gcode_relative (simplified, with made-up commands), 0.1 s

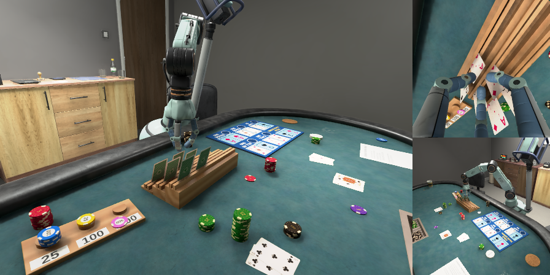R 337 -387 880, 0 0 -100, 100 2 0, 24, tips 0 -20 147, 17 10 146, -17 10 147. Base. Camera 774 -858 1148, -55 76 -35, 80 60 5

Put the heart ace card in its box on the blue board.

G91 G1 X-0.8 Y0.0 Z-6.5 A0.0 B0.0 C0.0 S14.7
M100 (thumb) 0.0 2.4 0.0
M100 (index) -2.2 -1.0 0.4
M100 (middle) 2.5 -1.4 0.0
